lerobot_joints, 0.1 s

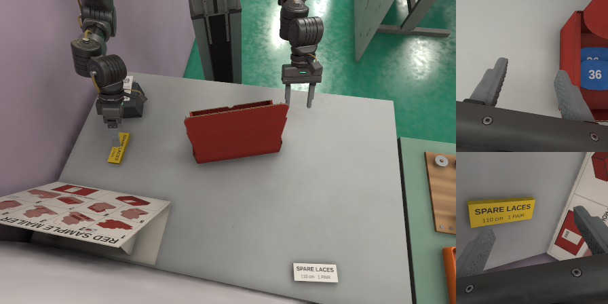R joints -5 21 4 115 -46 -83 -45, 442 -386 117, 43 -26 -87, 90 13 41, 94. L joints -9 3 -16 120 22 -76 -18, 448 201 128, 55 -7 -83, -18 -98 -4, 56. Torso joints 916. Base. Camera 866 -50 798, -40 1 -92, 15 99 -6
{"right_j1.pos": -4.7, "right_j2.pos": 20.9, "right_j3.pos": 4.2, "right_j4.pos": 114.7, "right_j5.pos": -45.7, "right_j6.pos": -83.1, "right_j7.pos": -45.3, "right_grip.pos": 85, "left_j1.pos": -8.8, "left_j2.pos": 2.8, "left_j3.pos": -16.1, "left_j4.pos": 119.8, "left_j5.pos": 22.1, "left_j6.pos": -76.4, "left_j7.pos": -17.8, "left_grip.pos": 51, "t1.pos": 916.0, "forward.pos": 0.0, "left.pos": 0.0, "turn_left.pos": 0.0}

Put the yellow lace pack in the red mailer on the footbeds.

{"right_j1.pos": -2.7, "right_j2.pos": 17.3, "right_j3.pos": 12.5, "right_j4.pos": 111.7, "right_j5.pos": -58.1, "right_j6.pos": -82.9, "right_j7.pos": -60.9, "right_grip.pos": 85, "left_j1.pos": -8.2, "left_j2.pos": 3.5, "left_j3.pos": -16.3, "left_j4.pos": 118.5, "left_j5.pos": 22.4, "left_j6.pos": -75.4, "left_j7.pos": -14.3, "left_grip.pos": 51, "t1.pos": 916.3, "forward.pos": 0.0, "left.pos": 0.0, "turn_left.pos": 0.0}
